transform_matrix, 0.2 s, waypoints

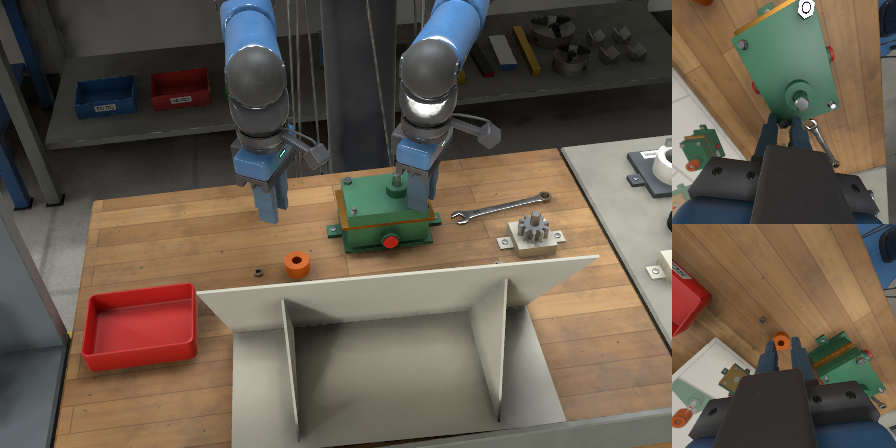R 562 -151 108, 0 0 -100, -91 40 0, 22. L 532 69 89, 0 0 -100, -88 48 0, 20. Base. Camera 1353 -45 839, -72 -1 -70, 2 100 -4
right matrix: -0.404 -0.915 -0.002 0.562 -0.915 0.404 -0.002 -0.151 0.003 0.001 -1.000 0.108; gripper: 0.022
left matrix: -0.478 -0.879 -0.004 0.532 -0.879 0.478 -0.003 0.069 0.004 0.002 -1.000 0.089; gripper: 0.020
base: 0.000 0.000 0.000

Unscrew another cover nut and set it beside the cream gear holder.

right matrix: -0.404 -0.915 -0.002 0.561 -0.915 0.404 -0.002 -0.151 0.003 0.001 -1.000 0.108
left matrix: -0.824 -0.566 -0.005 0.533 -0.566 0.824 -0.001 0.069 0.004 0.002 -1.000 0.089; gripper: 0.000
